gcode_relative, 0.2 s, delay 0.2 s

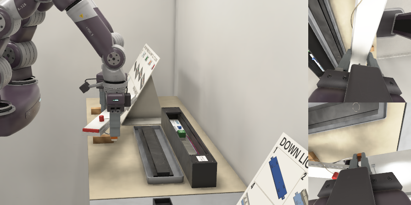R 420 -208 975, -1 0 -100, 9 -100 0, 13. L 404 7 985, 0 1 -100, -97 26 1, 49. Base. Camera 469 -1606 1430, 5 97 -25, 100 -4 1

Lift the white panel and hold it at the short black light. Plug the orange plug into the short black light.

T1 G91 G1 X0.0 Y0.0 Z0.0 A0.0 B0.0 C0.0 S0.0
T2 G91 G1 X0.0 Y0.0 Z0.0 A0.0 B0.0 C0.0 S39.3
